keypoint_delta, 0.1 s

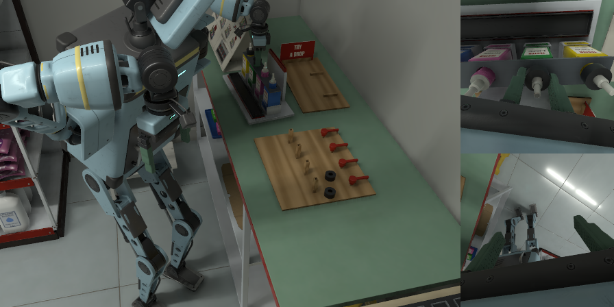R -140 662 747, 0 100 0, -56 0 -83, 110. L 106 944 1623, -1 100 0, -4 0 100, 35. Base. Camera 1091, 0 67 75, 100 0 0

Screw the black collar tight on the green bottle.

R500500500 L500500499500500515501500485
